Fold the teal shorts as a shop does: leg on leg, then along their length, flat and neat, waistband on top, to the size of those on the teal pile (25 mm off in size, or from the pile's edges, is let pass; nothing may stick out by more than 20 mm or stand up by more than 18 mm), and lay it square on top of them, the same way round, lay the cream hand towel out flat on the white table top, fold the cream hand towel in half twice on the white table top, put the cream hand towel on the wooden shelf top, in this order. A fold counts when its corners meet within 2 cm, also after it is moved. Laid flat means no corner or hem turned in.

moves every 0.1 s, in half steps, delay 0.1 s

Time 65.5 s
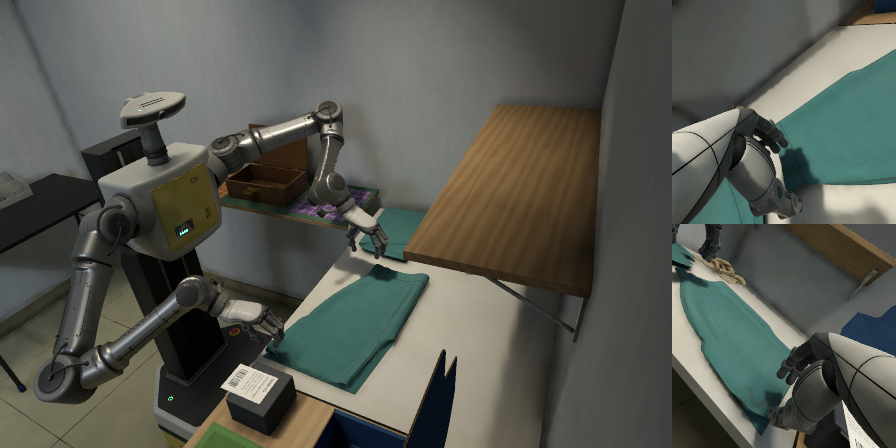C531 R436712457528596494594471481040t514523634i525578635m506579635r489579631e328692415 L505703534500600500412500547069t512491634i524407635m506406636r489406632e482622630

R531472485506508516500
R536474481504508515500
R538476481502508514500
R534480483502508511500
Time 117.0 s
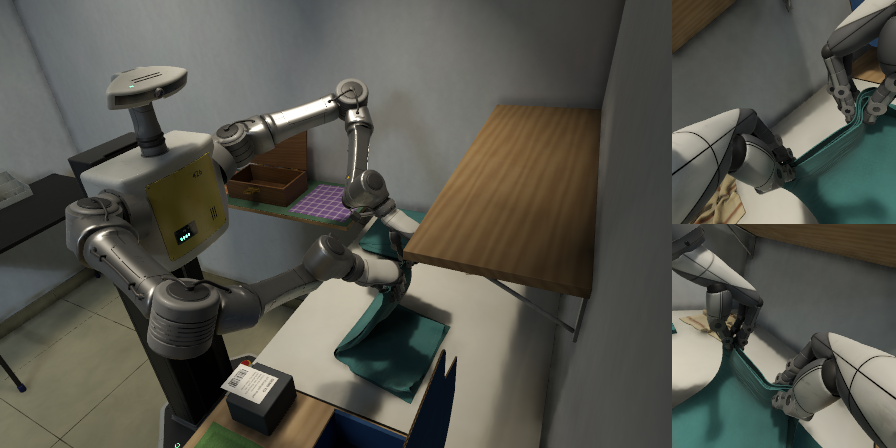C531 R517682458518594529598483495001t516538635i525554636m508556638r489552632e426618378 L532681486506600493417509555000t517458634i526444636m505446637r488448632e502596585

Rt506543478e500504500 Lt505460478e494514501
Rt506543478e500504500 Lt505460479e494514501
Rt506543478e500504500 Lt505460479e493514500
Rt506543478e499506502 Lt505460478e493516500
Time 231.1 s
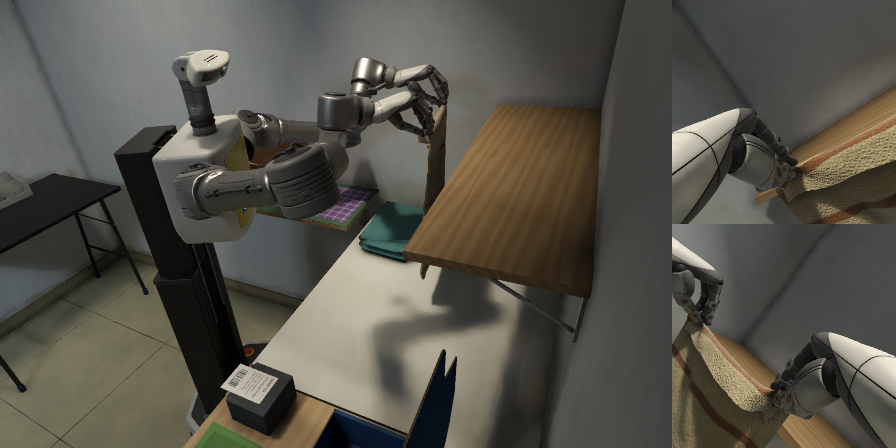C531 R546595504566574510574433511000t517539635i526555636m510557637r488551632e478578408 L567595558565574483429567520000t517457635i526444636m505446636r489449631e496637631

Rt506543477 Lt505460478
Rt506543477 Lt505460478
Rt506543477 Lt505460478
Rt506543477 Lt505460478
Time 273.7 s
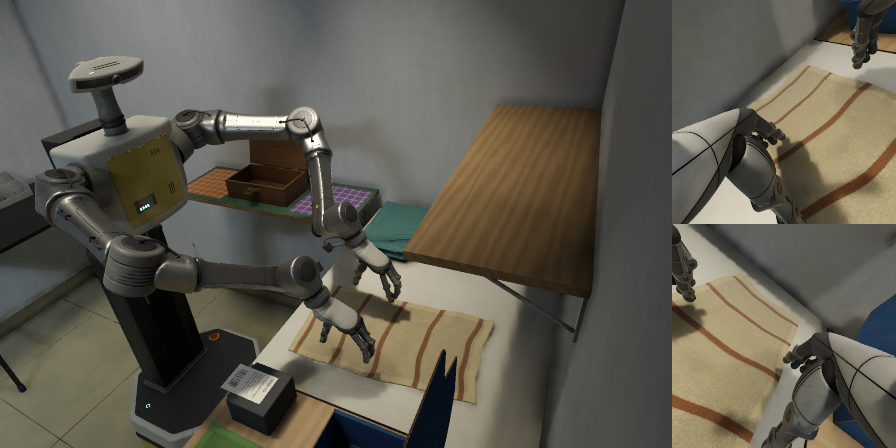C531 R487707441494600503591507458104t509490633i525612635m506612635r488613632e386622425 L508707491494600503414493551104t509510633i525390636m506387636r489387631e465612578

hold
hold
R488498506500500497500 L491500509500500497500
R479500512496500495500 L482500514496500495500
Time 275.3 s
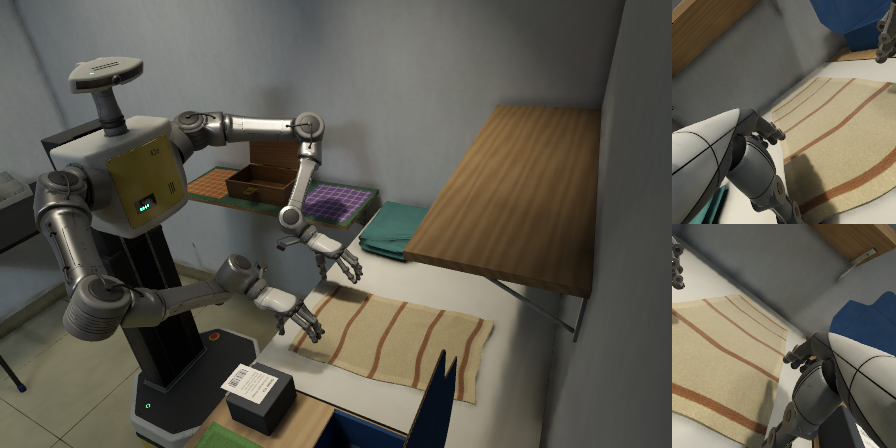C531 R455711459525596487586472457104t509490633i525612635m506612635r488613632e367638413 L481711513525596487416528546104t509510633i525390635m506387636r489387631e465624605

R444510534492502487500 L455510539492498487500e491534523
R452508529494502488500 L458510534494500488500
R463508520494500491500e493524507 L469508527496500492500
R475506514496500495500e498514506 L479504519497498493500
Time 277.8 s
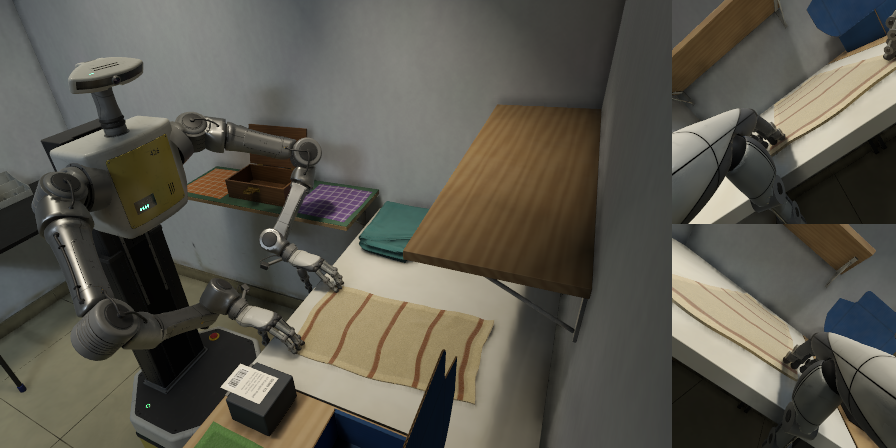C531 R441731466537591481580458458104t509490633i525612635m506612635r488613632e360659418 L468730524537591480420542542104t509511633i525389635m506387636r489387631e459646610

Li500498499
hold
Li500497499
hold
R497498500498500499500t501507501i500496501m500496500r500497500 L497500500500500497500t501494501i500501500m500504500r500504500
R495500504496500495500t502510501i500492500m500493500r500493500 L493500503498500496500t501491501i500506500m500507500r500507500
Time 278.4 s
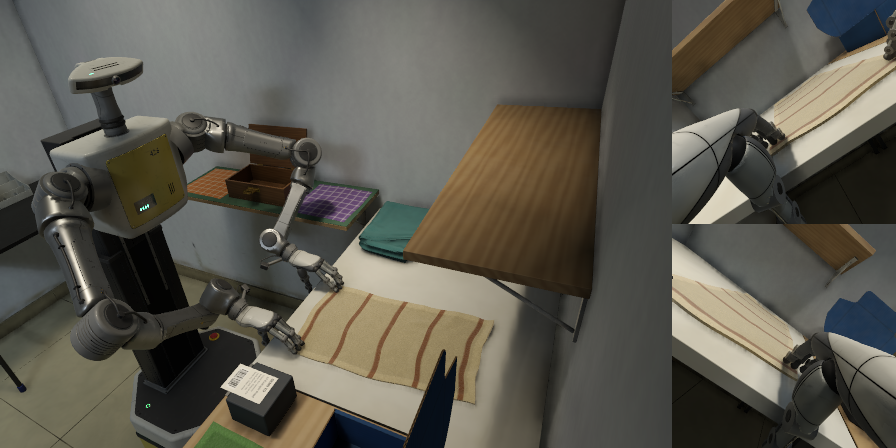C531 R441730466538591481580458458104t509490633i525612635m506612635r488613632e360659418 L468730524538590480420543542104t509510633i525388635m506387636r489387631e458646610

R491500506497500493500t502512501i500490500m500490500r500490500 L492500504497500493500t502489501i500509500m500510500r500510500
R489500505497500493500t502511500i500489500m500489500r500490500 L492502504497500493500t502490500i500509500m500512500r500510500
R489502505496500492500t502511500i500489500m500488500r500490500 L492502504497500493500t502490500i500509500m500512500r500511500
R491502506496500492500t502511500i500488500m500488500r500489500 L492502504496500495500t502490500i500511500m500512500r500511500
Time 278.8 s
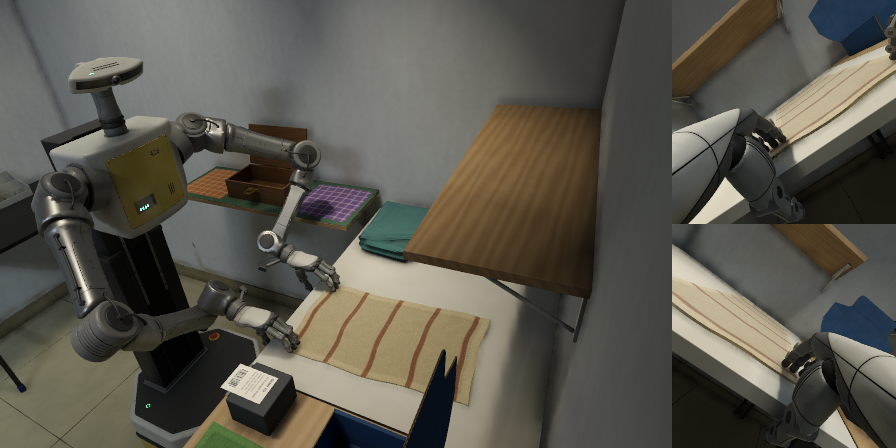C531 R440730467542588478578453459081t511505634i525601635m507602635r488601632e359660419 L467730524542588478422547541084t511497634i525396635m506396635r489399631e458649610

R491502506496500495500t502511500i500487500m500488500r500489500 L493502503496500495500t502490500i500512500m500512500r500511500
R491502506496500495500t502511500i500487500m500488500r500489500e503504507 L493502503497500493500t502490500i500512500m500512500r500511500e497508493
R489504505497500493500t500498500i500487500m500488500r500489500 L492504504497500493500t502491500i500513500m500508500r500511500e497508493
R490504503497500493500t500503500i500496500m500499500r500498500 L492504504496500495500t501491500i500513500m500498500r500510500
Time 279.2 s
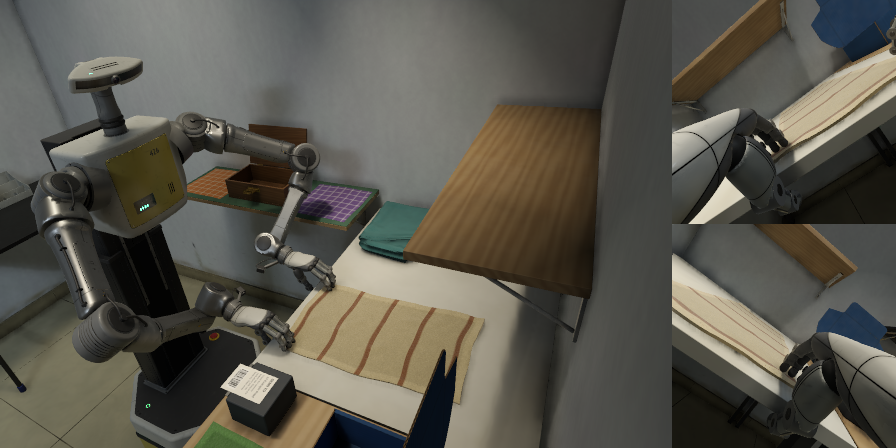C531 R438730468547585476575447461060t513515634i525591635m507592635r488588632e359663420 L466730525547585476425553539062t513485634i525407635m506406635r489412631e457651610

R490504503498500496500t501517498i499490500m500496500r500500499 L492504504496500495500t500502500i500501500m500501500r500499500
R489504505498500496500t503533493i499482498m499492499r500502500 L492504504496500495500t500493499i499507500m500505500r500498500
R489502505496500495500t504540488i499475496m499486498r500499500 L492504504496500495500t500501500i500501500m500501500r500502500
R492502504496500495500t504538487i499474495m499485497r500497500 L492502504497500493500t500497500i500501500m500504500r500505500
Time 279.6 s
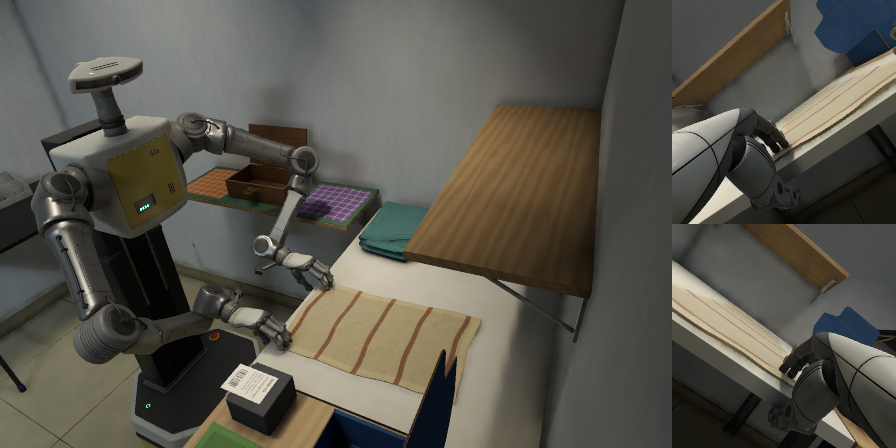C531 R437730469551582474572442462050t514523634i525588635m507590635r488586631e358665421 L465730525551582473427558538055t514479634i525409635m506407636r489415631e456653610

R492500504496500495500t504537487i499474495m500485498r500495500 L494502505497500493500t500499500m500506500r500505500
R492500504498500496500t504537486i498474495m500486498r500494500 L495500504497500493500m500510500
R492498504500500497500t504537486i498475495m500486498r500494500 L495498504497500493500m500512500
R491498506498500499500t503533488i498478496m499488498r500495500 L493498503497500493500t500494499i500505500m500502499r500495500
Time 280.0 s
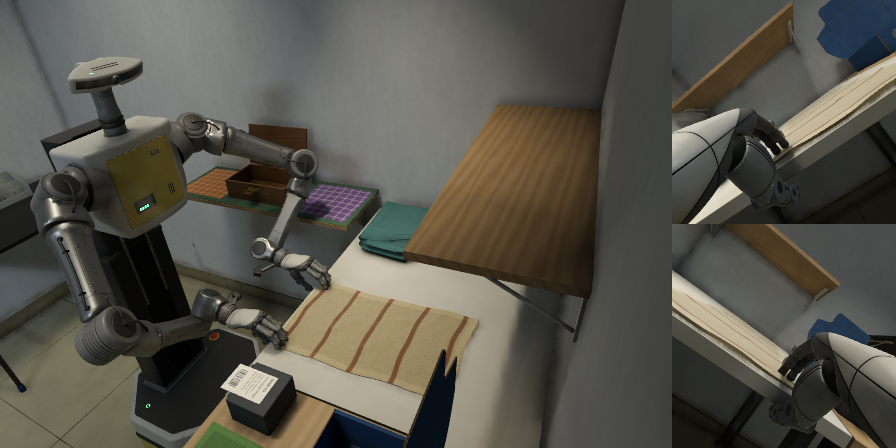C531 R436730469557577471568436464041t515526634i525582635m507584634r488580631e357667423 L464730526555578471431562536052t514478634i525409635m507411636r489420632e454656610

R491498506498500499500t499496500i500497501m499495501r501500500 L492500504496500495500t502478495i499514499m500505498r500496500
R491498506498502499500i501497501m500495501r500502500 L492500504496500495500t500501500i500502500m500501499r500501500
R496502502497502498500t498491501r500502500e506502505 L495498504497500493500i500502500m500500501
R496502502498500496500t499494501m500497501 L496500502496500492500i500503500
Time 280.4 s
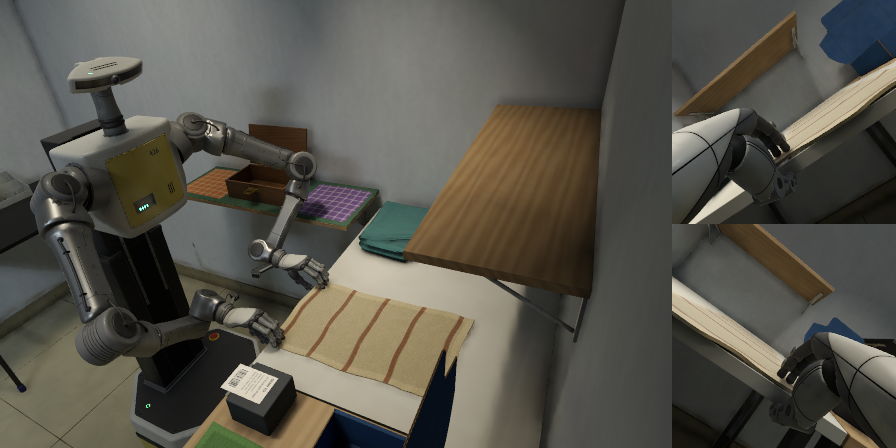C531 R434729470559574469566433466039t514525634i525580636m506580635r489579631e356669424 L462730526558575469433566535038t516469632i525415635m507415635r489418632e453658610

R493500503498500496500t500499500m500496500 L496498502496500492500t499505501m500499500
R492498504496500495500t500501500 L494496501496500492500t500502500i500505500
R492498504498500496500i500497500 L494496501t500495500i500503500m500503500
R494500501500500497500 Lt502479495i499510498m500507498
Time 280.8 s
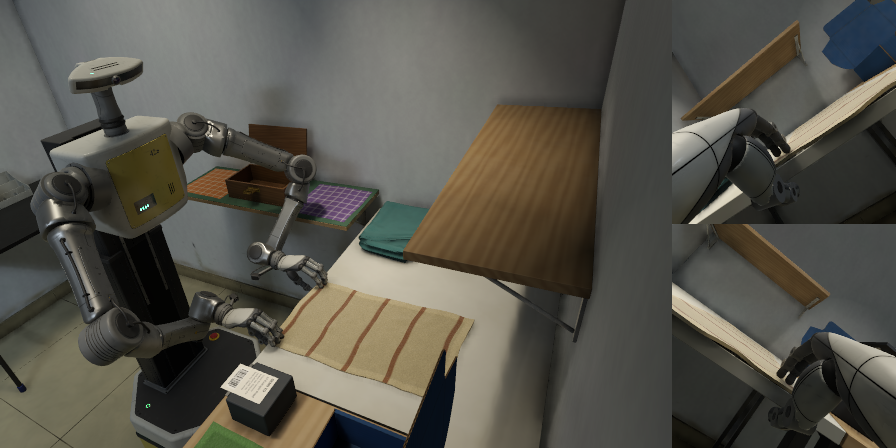C531 R433729471563571467563429467040t514522634i525579636m507578636r489579631e357670425 L462729527563571467437571533045t514477634i525419635m507413635r489420632e452660610

L499498502t500501500i500502500m500503500
Lt499506501m500504500
Ri500499499 Lm500503501
R497498500t500503500i500494499m500494499r500496500 L497498500t500499501i500502500m500502500r500504500
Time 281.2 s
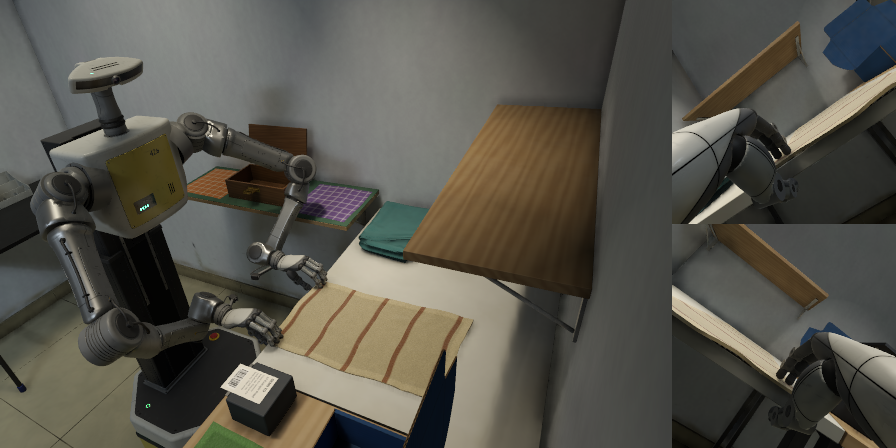C531 R433729471563570467562429467039t514522634i525578636m507578636r489579631e357671425 L462729527563571467437571533038t514475634i525421635m507419635r489420632e452660610

R496496502t501504500i500493499r500495500 L494496501i500504500m500504500r500506500
R496496502t501504500i499495500m500494499r500495500 L492494504t501495500i500505500m500505500
R493496503t501504500i499495500m500494500r500495500 L491494506t501496500i500505500m500505500r500506500
R493494503t501504500i499495500m500494500r500495500 L492494504t501496500i500505500m500505500r500506500
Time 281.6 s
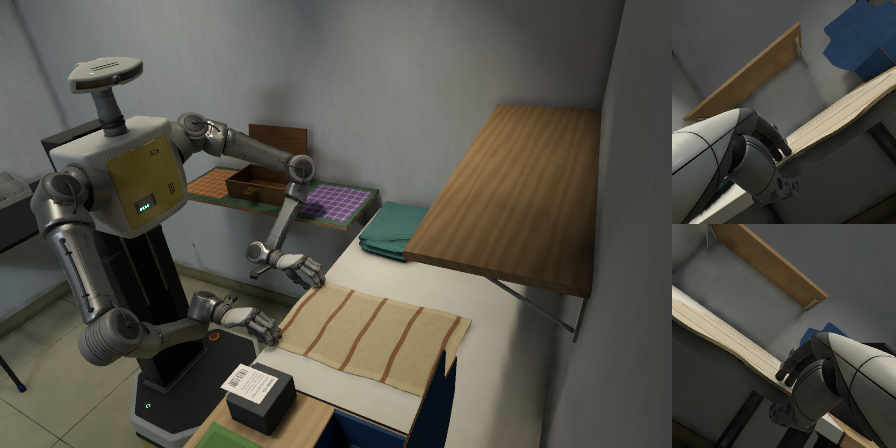C531 R432729471563570467562429467032t515526634i525574636m507574635r489574631e356671425 L461729527563571467437571533032t515472634i525425635m507423635r489426632e452660610

R493494503i500494500m500494500r500495500 L493494503i500505500m500505500r500506500
R495494504t501504500i500494500m500493499r500495500 L494494501t501497500i500505500m500505500r500506500
R495496504i500494499m500493499r500495500 L494494501t501497500i500506500m500506500r500506500
R495496504t501504500i500493499m500493499r500495500 L495494504t501496500i500506500m500506500r500506500
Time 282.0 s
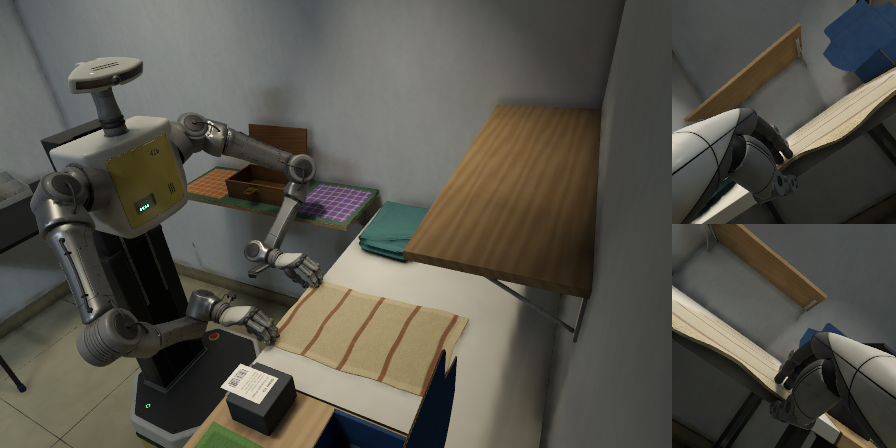C531 R431728472563570467562429467022t515530634i525568636m507569636r489568631e356670425 L460728528563571467437571533023t516468634i525430636m507428636r489433632e452660611

R493494503t501504500i500493499m500494499r500495500 L495494504t501496500i500506499m500506499r500506500
R493494503i500495500m499493499r500495500 L496494502t501496500i500507499m500506499r500506500
R493496503t501504500i500495500m499494499r500495500 L494494501t501496500m500506499r500506499
R496496502i500494500m500494500r500495500 L494494501t501496500i500505500m500505500r500506499
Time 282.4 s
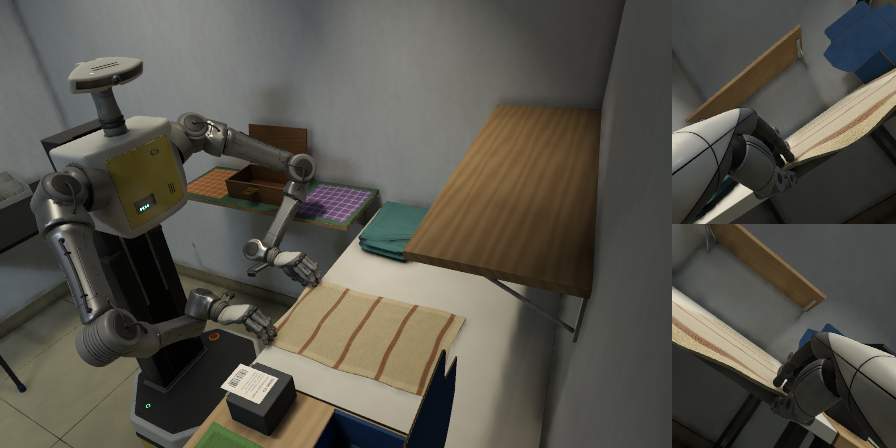C531 R430727472563570467562429467012t516535634i525563636m507563636r489561631e356670424 L459727528563571467437571533011t516463634i525437635m507435635r489441632e452660611

R496496502t501504500i499493499m500494499r500495500 Lt501496500i500505500m500505500r500506500
R496496502t501504500i499492499m500493499r500495500 L497496500t501496500i500505500m500505500
R497496500i499492499m500493499r500494500 L497494500t501496500i500506500m500506500r500504500
R498496499t501504500i500494499m500494499 Lt501495500i499507499m500507499
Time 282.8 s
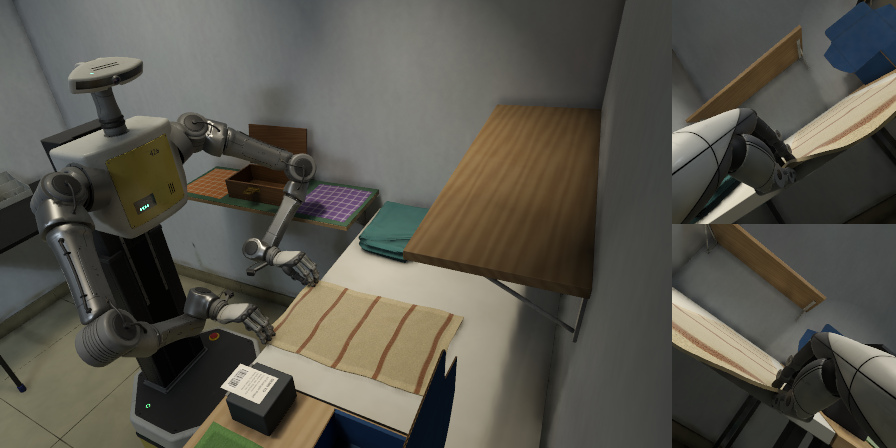C531 R430726472563570467562429467003t517538634i525557636m507558636r489555632e355670424 L459726528563571467437571533004t517460635i526441636m507439636r489447632e452660612

Rt501505500i500494498m500493499 Lt501494500i499507499m500507499
Rt501506500 Lt501497499i499507498m500508498
Rt501510497i498493498m499495498 Lt502488496i498507497m499506497
Rt503526490i495485494m499490495 Lt504471489i496516494m499511495
